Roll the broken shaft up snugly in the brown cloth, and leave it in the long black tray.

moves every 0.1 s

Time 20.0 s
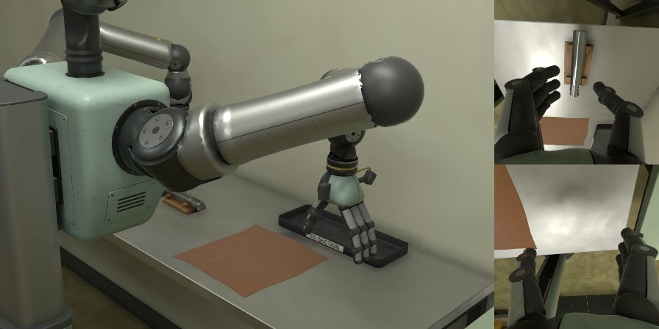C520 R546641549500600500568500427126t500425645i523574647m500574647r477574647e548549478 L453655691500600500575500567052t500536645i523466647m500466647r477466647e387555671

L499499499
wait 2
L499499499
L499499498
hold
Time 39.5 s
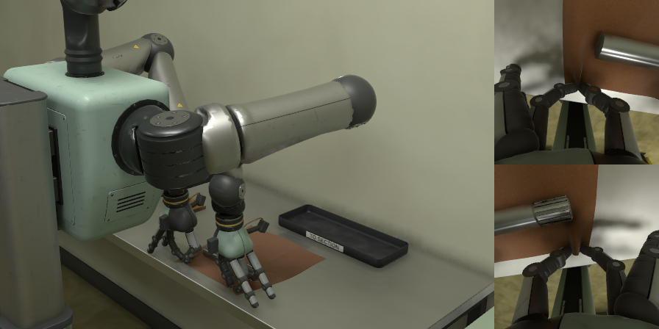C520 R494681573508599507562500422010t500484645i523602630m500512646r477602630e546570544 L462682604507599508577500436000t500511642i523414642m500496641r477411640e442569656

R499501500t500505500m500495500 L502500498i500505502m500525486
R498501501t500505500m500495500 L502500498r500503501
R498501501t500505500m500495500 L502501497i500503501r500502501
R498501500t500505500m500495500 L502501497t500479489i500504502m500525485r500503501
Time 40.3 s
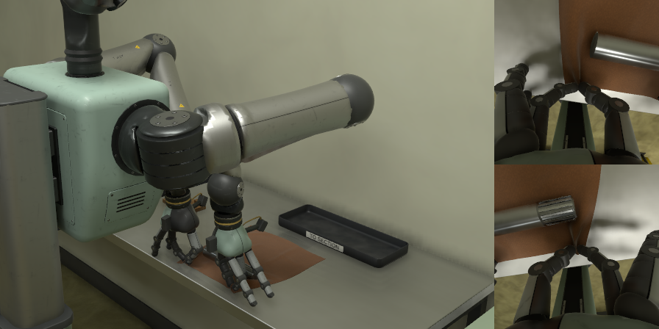C520 R494681573508599506562500422000t500490646i523600631m500507647r477600631e545570545 L463682603507599508577500436000t500511642i523422645m500496641r477418644e443569655

Rt500528483i500494505m500460471r500494505
Ri500494505r500494505 Lr500503501
Ri500493505r500493505
Ri500494504r500494504 Lr500502501
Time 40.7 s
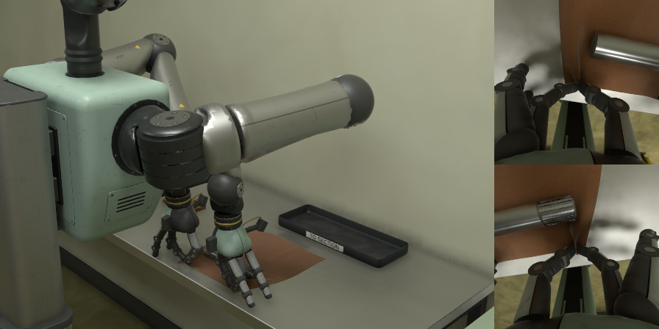C520 R494681573508599506562500422000t500490645i523593637m500507647r477593637e545570545 L463682603507599508577500436000t500511642i523422645m500496641r477420644e443569655

Ri500495503r500495503
Ri500494504r500494504
Ri500493504r500493504
hold
hold
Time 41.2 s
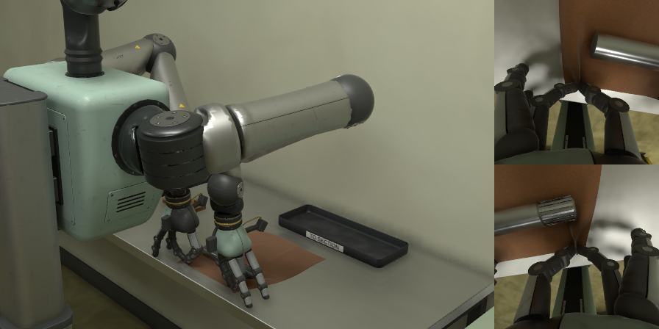C520 R494681573508599506562500422000t500490645i523584643m500507647r477584643e545570545 L463682603507599508577500436000t500511642i523422645m500496641r477420644e443569655

Ri500497502r500497502
Ri500497502r500497502
Ri500497501r500497501
Ri500500499r500500499
Ri500500499r500500499
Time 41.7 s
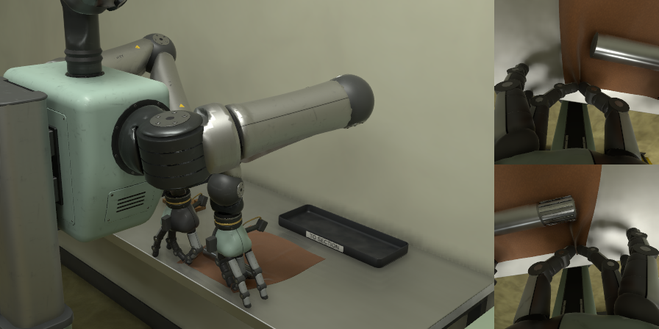C520 R494681573508599506562500422000t500490645i523580644m500507647r477580644e545570545 L463682603507599508577500436000t500511642i523422645m500496641r477420644e443569655

Ri500498501r500498501
hold
hold
hold
Ri500499500r500499500
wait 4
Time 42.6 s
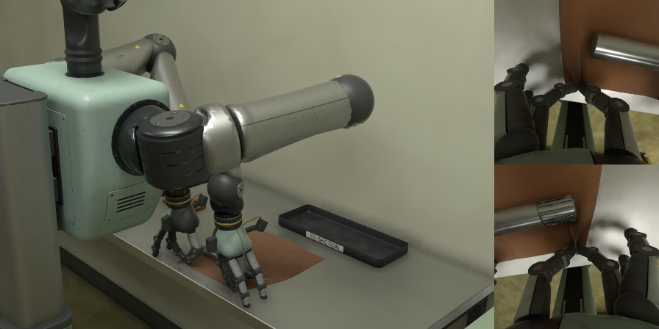C520 R494681573508599506562500422000t500490645i523578645m500507647r477578645e545570545 L463682603507599508577500436000t500511642i523422645m500496641r477420644e443569655

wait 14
L499501500t500482491i500498499m500522488r500499500
L498501501t500494497i500488494m500507497r500492496
L497501502t500509501i500486492m500488504r500487493
L496501502t500514502i500483490m500480505r500486492
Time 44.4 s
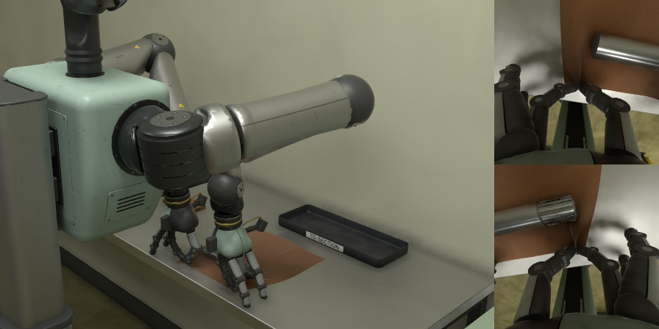C520 R494681573508599507562500422000t500490645i523578645m500507647r477578645e545570545 L463682603507599508577500436004t500514642i523411639m500492643r477411639e442569656

L496501502t500516503i500487491m500477506r500487491
L497501502t500516503i500489491m500487503r500491493
L497501502t500514502m500491502r500493494
L497502502t500512502i500497497m500491502r500495496
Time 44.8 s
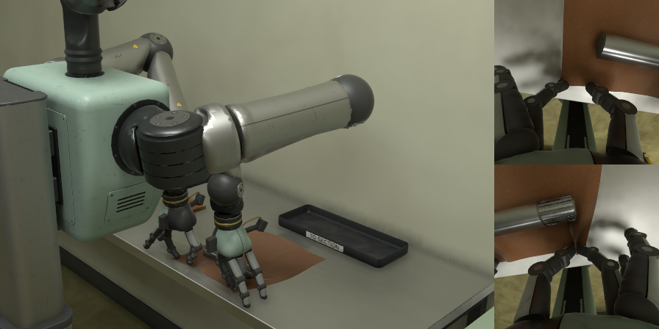C520 R494681573508599507562500422000t500490645i523578645m500507647r477578645e545570545 L462682604507599508577500436025t500523644i523401632m500481645r477400632e441569657

L497502502t500511502m500490502
L498501501
L500499502t500506502m500495502
L502496502t500498500i500498498m500503500r500501500
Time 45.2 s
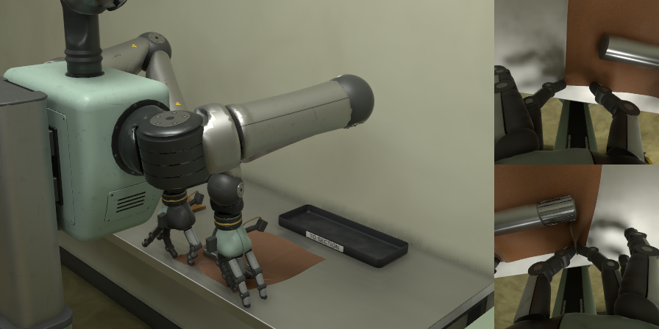C520 R494681573508599506562500422000t500490645i523578645m500507647r477578645e545570545 L461681605507599508577500436036t500530645i523401632m500476646r477398630e440568658

L503491503t500490498i500501500m500513497r500503502
L504487504t500484496i500503503m500521493r500505504e495486501
L504486504t500499500i500497498m500496501r500496496
L504487504m500489503r500495496
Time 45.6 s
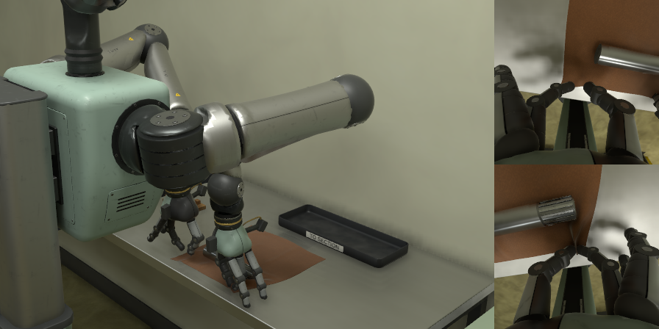C520 R494681573508599506562500422000t500490645i523578645m500507647r477578645e545570545 L463676607507599508577500436018t500521643i523403634m500486644r477405635e438563658

L503489503t500506502
L502492502i500496496r500497497
L501495501r500496496
hold
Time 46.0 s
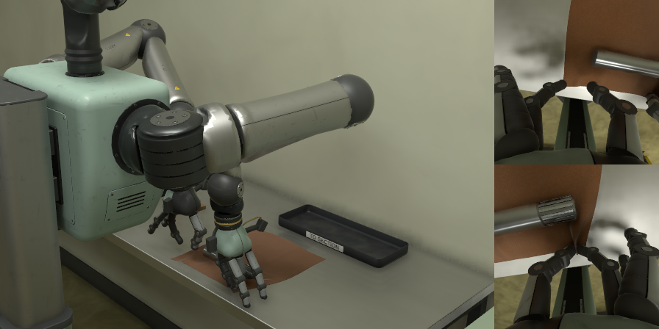C520 R494681573508599506562500422000t500490645i523578645m500507647r477578645e545570545 L464673608507599508577500436031t500525645i523402633m500477646r477401632e436561658

Li500498498
L500500499i500495496
hold
hold
hold
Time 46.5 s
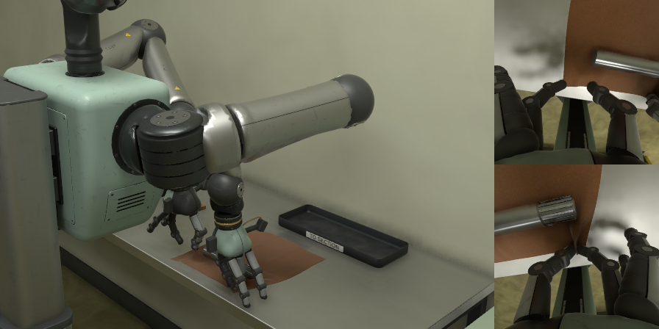C520 R494681573508599506562500422000t500490645i523578645m500507647r477578645e545570545 L464673608507599508577500436031t500526645i523399631m500477646r477398629e436561658

L500506496
L500513493
L499515492
L497515493
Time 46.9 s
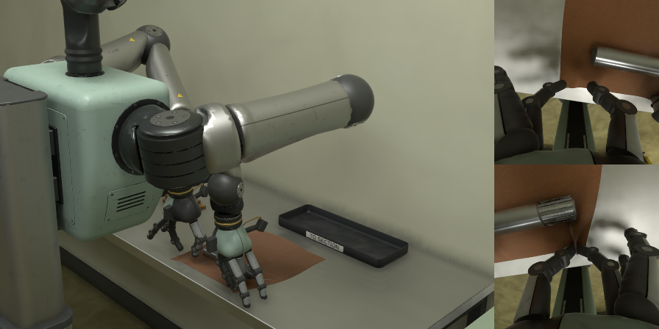C520 R494681573508599506562500422000t500490645i523578645m500507647r477578645e545570545 L464677606507599508577500436031t500526645i523398630m500477646r477398629e440565657

L495513495
L496511496
L498506497
L498504498500501500500
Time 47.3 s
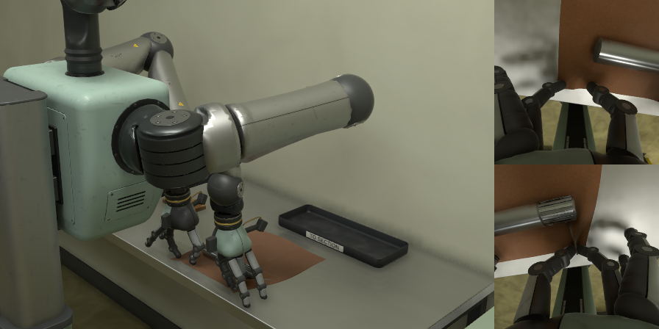C520 R494681573508599506562500422000t500490645i523578645m500507647r477578645e545570545 L463681605507599508577500436031t500525644i523398630m500476646r477398629e441568657

hold
Lm500499501
hold
Lt500500501m500500501
L499503497t500496501m500503501
L500503497
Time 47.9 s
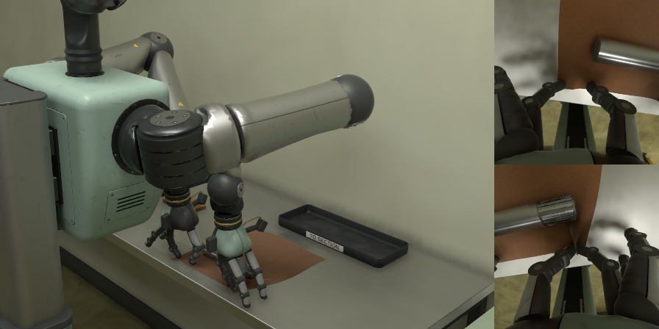C520 R494681573508599506562500422000t500490645i523578645m500507647r477578645e545570545 L463681605507599508577499436030t500524645i523398630m500476646r477398629e441568657

L501503497t500495500m500504500
L501503497t500495500m500505500
L501503497t500495500
L500503497t500495500m500504500
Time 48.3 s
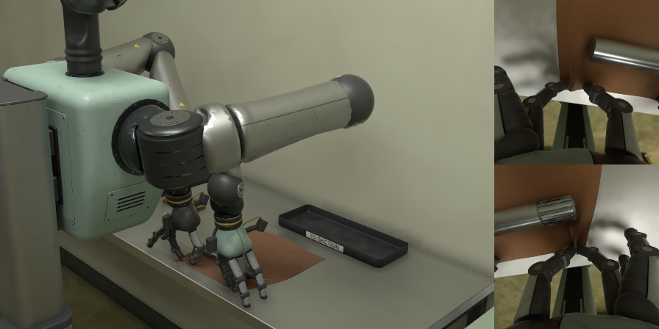C520 R494681573508599506562500422000t500490645i523578645m500507647r477578645e545570545 L464681604507599508577499436021t500519645i523398630m500480646r477398629e442568656

L500503497t500496500m500504500
L500503498t500496500
L500503498t500496501m500504501
L500502498
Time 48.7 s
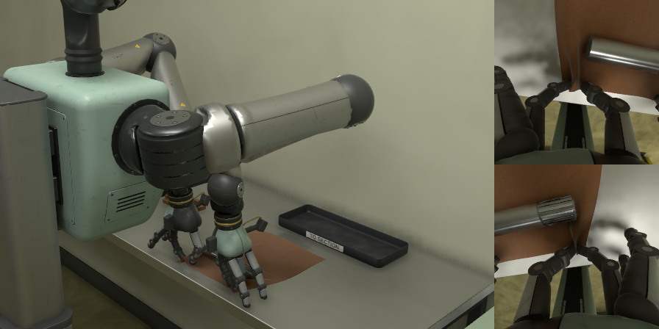C520 R494681573508599507562500422000t500490645i523578645m500507647r477578645e545570545 L465681603508599508577499436013t500514645i523398630m500484646r477398629e443568655

L500502498t500496501m500504501
L500503498t500495500m500505500
L500503498t500495500m500505500
Lt500495500m500505500
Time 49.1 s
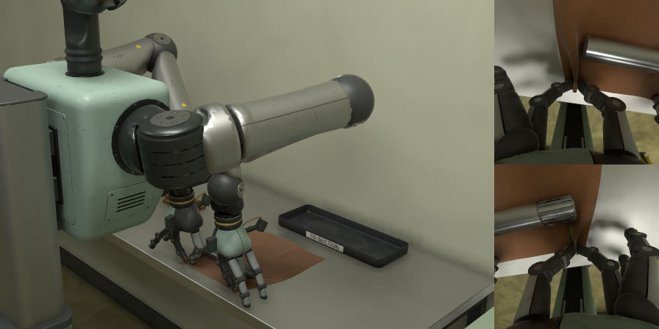C520 R494681573508599507562500422000t500490645i523578645m500507647r477578645e545570545 L466681602508599508577499436004t500510645i523398630m500489647r477398629e444568655

Lt500495500m500505500
Lt500495500m500505500
Lt500495500m500505500
Lt500494500m500506500
Lt500493497m500510496r500500501
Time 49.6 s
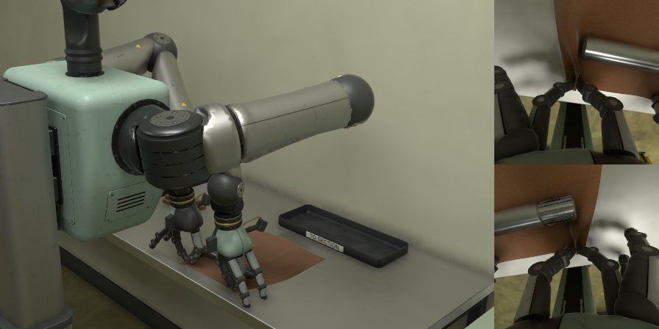C520 R494681573508599507562500422000t500490645i523578645m500507647r477578645e545570545 L466681602508599508577499436000t500508646i523398630m500491648r477398629e444568655

Lt500482491i500502502m500526486r500504503
Lt500473483i500505504m500538474r500506505
Lt500470482i500508506m500541471r500506505
Li500507505r500506505
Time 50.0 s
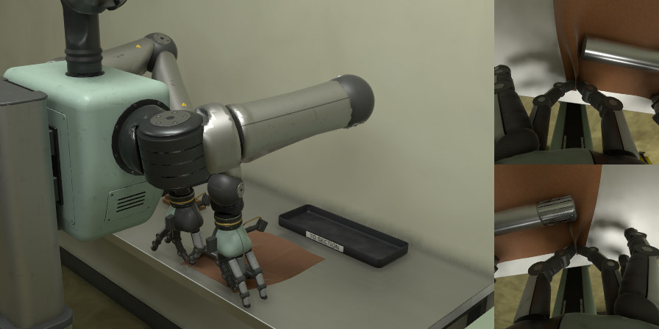C520 R494681573508599507562500422000t500490645i523578645m500507647r477578645e545570545 L466681602508599507577499436000t500508646i523405635m500491647r477403634e444568655

Lt500471482i500507505r500506505
Li500507504r500507505
Li500507504r500507504
Li500507504r500507504
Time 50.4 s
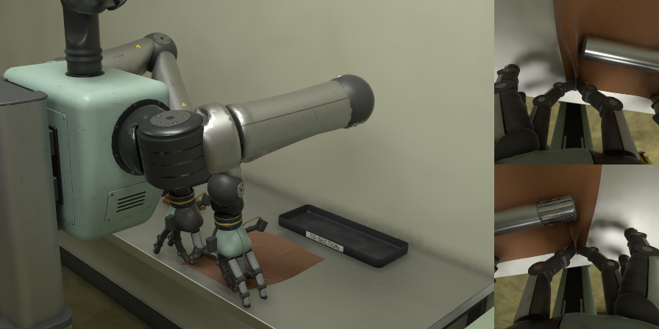C520 R494681573508599507562500422000t500490645i523578645m500507647r477578645e545570545 L466681602508599507577499436000t500508646i523413640m500492647r477412640e444568655

Li500507504r500507504
Li500507504r500507504
Li500506503r500507504
hold
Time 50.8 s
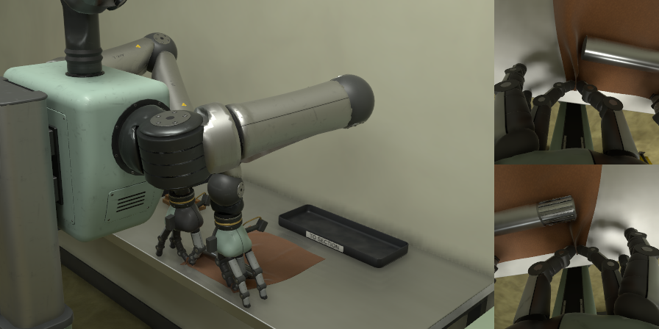C520 R494681573508599507562500422000t500490645i523578645m500507647r477578645e545570545 L466681602508599507577499436000t500508646i523420644m500492647r477419644e444568655

Li500503501r500503501
hold
Lr500502500
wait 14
R502496500499500501500 L497498503500500502500
